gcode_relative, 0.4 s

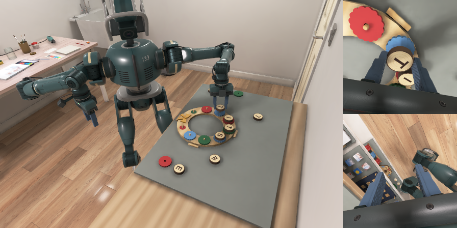R 373 -233 156, 0 0 -100, -84 -54 0, 54. L 339 395 71, 14 -2 -99, 23 97 1, 44. Base. Camera 1196 -4 760, -78 13 -62, 21 97 -7

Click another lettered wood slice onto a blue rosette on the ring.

T2 G91 G1 X0.5 Y0.3 Z-21.1 A0.0 B0.0 C0.0 S34.4
